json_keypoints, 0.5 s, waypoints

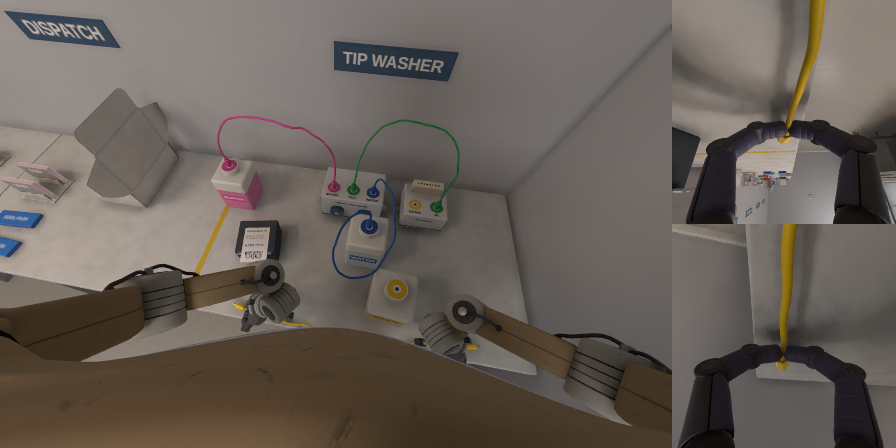R 173 -324 815, 3 -53 -85, 100 6 0, 0, tips 0 -10 129, 0 7 130. L 211 275 814, 6 57 -82, -100 9 -1, 0, tips 0 12 130, 0 -4 131. Base. Head 6 60. Camera 79 6 1582, 49 5 -87, 10 -100 0
{"right": {"points": [169.6, -259.8, 916.6, 163.3, -324.2, 815.1, 183.6, -323.0, 815.1], "thumb": [0.0, -9.8, 129.5], "index": [0.0, 7.2, 130.4]}, "left": {"points": [204.3, 206.6, 912.7, 200.9, 276.1, 814.4, 220.9, 274.4, 814.5], "thumb": [0.0, 12.2, 129.8], "index": [0.0, -4.3, 130.9]}, "base": [0.0, 0.0, 0.000], "head": [0.099, 1.049]}

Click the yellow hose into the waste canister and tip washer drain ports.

{"right": {"points": [169.3, -257.8, 931.6, 163.2, -322.3, 830.1, 183.2, -321.2, 830.2], "thumb": [0.0, -1.8, 124.5], "index": [0.0, -5.8, 122.5]}, "left": {"points": [204.3, 195.9, 926.6, 199.8, 264.5, 827.7, 220.3, 262.7, 827.7], "thumb": [0.0, 3.2, 124.8], "index": [0.0, 9.7, 122.0]}, "base": [0.1, -0.2, 0.000], "head": [0.099, 1.047]}
